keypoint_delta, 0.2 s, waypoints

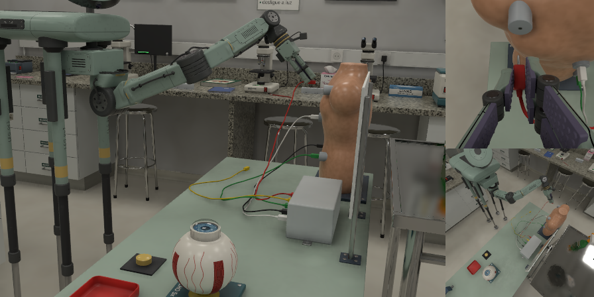R 317 172 1743, 63 75 -20, -31 0 -95, 12. Base. Camera 1294, 1 25 97, 100 -3 0

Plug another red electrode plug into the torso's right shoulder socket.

R518503494499498488506497511 B500500500
